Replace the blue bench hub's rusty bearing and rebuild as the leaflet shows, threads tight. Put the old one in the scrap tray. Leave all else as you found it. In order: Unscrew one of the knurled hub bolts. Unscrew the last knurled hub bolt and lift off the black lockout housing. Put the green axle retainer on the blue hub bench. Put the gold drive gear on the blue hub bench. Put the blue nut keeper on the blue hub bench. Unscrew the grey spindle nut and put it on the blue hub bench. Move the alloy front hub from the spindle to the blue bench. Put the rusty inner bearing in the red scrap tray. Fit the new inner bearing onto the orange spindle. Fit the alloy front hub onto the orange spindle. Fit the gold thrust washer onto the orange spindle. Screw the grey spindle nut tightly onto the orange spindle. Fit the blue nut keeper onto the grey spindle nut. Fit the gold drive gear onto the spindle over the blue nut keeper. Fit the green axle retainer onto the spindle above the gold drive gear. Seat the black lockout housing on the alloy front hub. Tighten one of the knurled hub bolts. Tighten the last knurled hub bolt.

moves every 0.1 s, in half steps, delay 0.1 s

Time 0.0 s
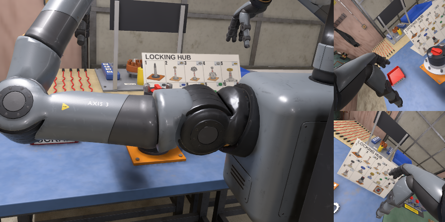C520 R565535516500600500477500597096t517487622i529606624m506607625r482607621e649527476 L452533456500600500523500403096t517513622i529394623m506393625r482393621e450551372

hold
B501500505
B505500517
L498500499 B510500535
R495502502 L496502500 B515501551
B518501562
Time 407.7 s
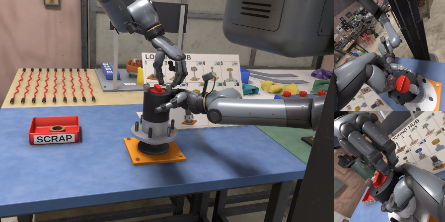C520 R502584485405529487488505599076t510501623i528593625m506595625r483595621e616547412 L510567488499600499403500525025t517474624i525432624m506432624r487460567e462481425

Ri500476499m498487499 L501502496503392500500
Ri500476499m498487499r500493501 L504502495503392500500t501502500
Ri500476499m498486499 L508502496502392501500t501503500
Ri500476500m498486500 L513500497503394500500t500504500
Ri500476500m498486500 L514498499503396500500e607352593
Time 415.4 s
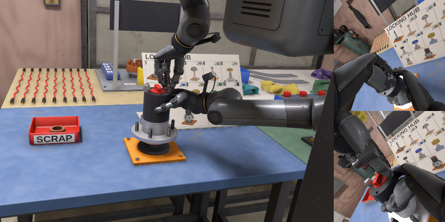C520 R502584485405529487488505599076t510501623i528593625m506595625r483596621e616547412 L511568487500600500563500422010t517468623i525440625m506443624r486457556e488446439

Ri499476499m498486499r500494501 L504494495t501493498i500505499m500504498
Ri499476499m498486499 L505492497t500501500i500499500m500499500
Ri500476499m498487499 L505488497502496501500t500502500i500499500m500499500
Ri500476500m498487500 L505482497502490501500t500502500i500499500m500499500
Ri500476500m498487500 L504486498500466500500t500502500i500499499m500499499
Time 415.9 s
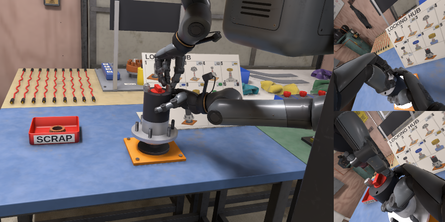C520 R502584485405529488489505599076t510501623i528593625m506595625r483596621e616547411 L511567487499600501565501424014t517469623i525437625m506441625r486457556e488446439

Ri500476499m498486499 L503494500500438500500t500505500i500496499m500496499r500500501
Ri499475499m498486499 L503500500500414500500t500504500m500491500r500501505
Ri499475499m498486499r500495500 L502500501501400498500r500503506
Ri499476499m498486499 L500500500500392497500r500502507
Ri499476499m498486499 L501500498498392499500m500499500r500501505
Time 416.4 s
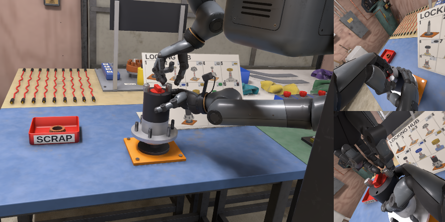C520 R502584485405529488489505599076t510501623i528593625m506595625r483596621e615547411 L511566487500600501599500486024t517474623i525433624m506433624r487459561e491453442

Ri499476499m498486499r500494500 L501500498500392500500r500500504
Ri500476499m498486499 L500500500500392500500
Ri499476499m498486499 L500500500501392498500r500500502
Ri500476499m498486499r501493501 L501502498501392498500
Ri500476500m498487500 L500502500500392500500
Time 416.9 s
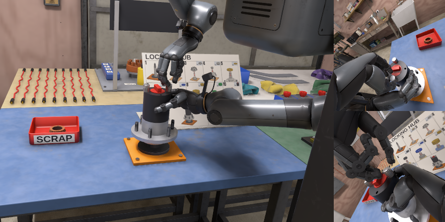C520 R502584485405529488489505599076t510501623i528593625m506595625r483596621e615547412 L511566487499600500569500572025t517474623i525433624m506432624r487460566e491469445

Ri500476500m498487500 L498502499500392500500
Ri500476499m498486499r500494501 L498502499501392498500
Ri499476499m498486499 L498502499500392497500e449524473
Ri499476499m498486499 L498502499500392497500
Ri500476499m498486499 L500502497500392500500
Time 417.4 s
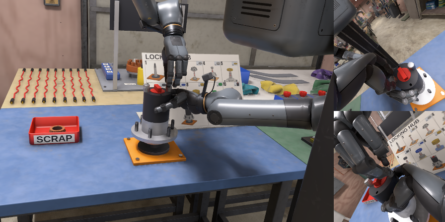C520 R502584485405529488489505599076t510501623i528593625m506595625r483596621e615547411 L511566487500600499463501593025t517474623i525433624m506432624r487460567e482480441

Ri500476499m498487499 L500502497502392501500
Ri500476499m498487499 L501502498503392500500
Ri500476499m498487499 L503500497501392498500
Ri500476499m498486499 L503500497501392498500
Ri500476499m498486499r500495500 L504500498502392501500e446470431
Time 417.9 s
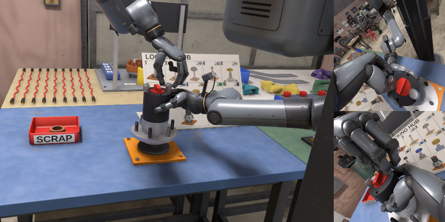C520 R502584485405529488488505599076t510501623i528593625m506595625r483596621e616547412 L511567487500600499401500515025t517474623i525433624m506432624r487460567e462481425

Ri500476499m498486499 L505500497502390501500
Ri500476499m498486499 L505500497503390500500
Ri500476500m498487500r500494500 L508500499504392501500
Ri500476500m498486500 L511498499503404500500
Ri500476499m498486499 L510496501503418500500e572382563
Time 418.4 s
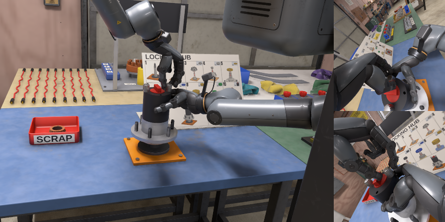C520 R502584485405529488489505599077t510501623i528593625m506595625r483596621e615547412 L511568487500600499436499423024t517474623i525433624m506433624r487460567e454467414

Ri499475500m498486499r501493501 L503498500502448501500
Ri499475499m498486499 L497500497502480504500
Ri500476499m498486499 L498498496
Ri500476499m498486499
Ri500476499m498486499r501494500
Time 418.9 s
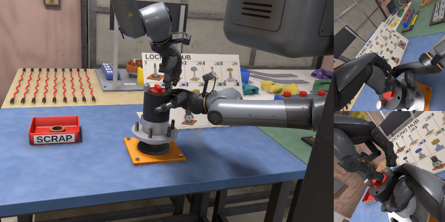C520 R502584485405529488489505599076t510501623i528593625m506595625r483596621e616547412 L511568487500600500464500407024t517474623i525433624m506433624r487460567e465451423

Ri500476499m498486499 L504498498500500500500
Ri500476499m498486499 Lt500497500i500503500m500504500
Ri500476499m498486499 L500500500m500505500
Ri500476499m498487499r501493501 L498502499500502500500t500496500i500503500
Ri500476500m498486500 L498500499500504500500i500503500m500505500
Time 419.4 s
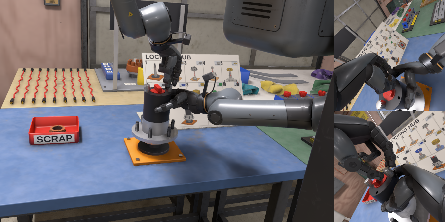C520 R502584485405529487488505599076t510501623i528593625m506595625r483596621e616547412 L511568487500600500464500407019t517472623i525435624m506436624r487460567e465451423

Rt507542496i500476500m498486500 L501500498500504500500t500497500i500503500m500505500
Ri500476500m498486500r501494501 L501500498500508500500i500503500m500505500
Ri500476500m498486499 L501500498500522500500t500497500i500504500m500500499
Ri500476499m498486499 L503500497500548500500t500501500i500499500m500501499
Ri499475499m498486499 L500500497500572500500t501489497i500504499m500506497r500500499
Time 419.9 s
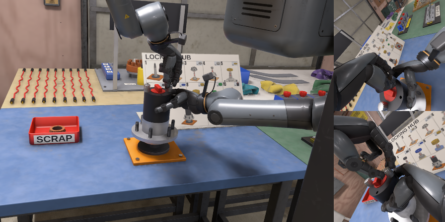C520 R502584485405529488489505599076t509501623i528593625m506595625r483596621e616547411 L512568487500600500451500413014t517469623i525439624m506439625r487460567e461454421

Ri500476499m498486499 L494500498500592500500t503475491i499511496m500514495r500500497
Rt508542496i500476499m498486499 L494500498500604500500t505463482i499518492m500519490
Ri500476499m498486499 L498500499500610500500t504466483i499517493m500520490r500500497
Ri500476500m498486499 L502500501498610499500t503467483i499518492m500521489r500500497
Ri500476500m498486499 L502500501497610500500m500522489r500500497
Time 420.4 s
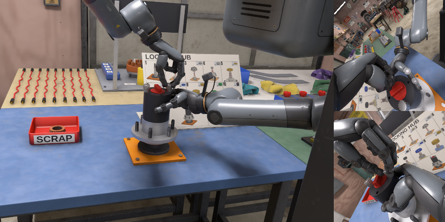C520 R502584485405529488489505599076t509501623i528593625m506595625r483596621e616547411 L511568487500600500401500487009t518465622i525440624m506439625r487460563e454479415

Ri500476500m498486499 L501500498499610502500i499518493r500500497
Ri499476499m498486499 L504500498500610503500t502468484i499517493m500521489r500500497
Ri499476499m498486499 L504500498500610503500t502469485m500520490e582496574
Ri499476499m498487499 L503500497499610502500t500470486i499516494m500519491r500499497
Ri500476499m498487499r500495500 L503500497499610502500t499471487m500517491
